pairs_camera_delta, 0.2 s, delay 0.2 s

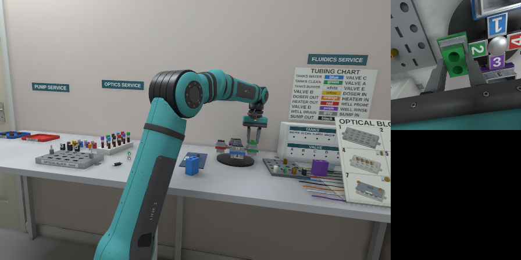R 287 54 968, -6 98 16, -99 -8 14, 33. Base. Camera 312, 5 -98 -17

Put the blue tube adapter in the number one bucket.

position x=+0 y=-5 z=-1 rotation rx=-0.1 ry=+0.0 rz=+0.0 grip=+18 | base forward=+0 left=+0 turn_left=+0.0
